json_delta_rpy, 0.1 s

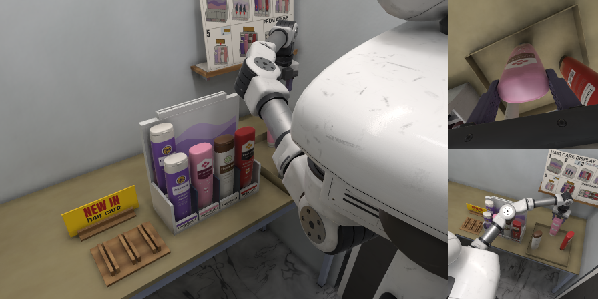R 704 -487 215, 0 0 -100, -34 -94 0, 63. Base. Camera 118 397 701, 57 -59 -57, -72 -70 0

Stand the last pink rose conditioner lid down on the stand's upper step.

{"arm": {"position": {"x": 0.0, "y": 0.0, "z": 7.0}, "grip": 0.51}}
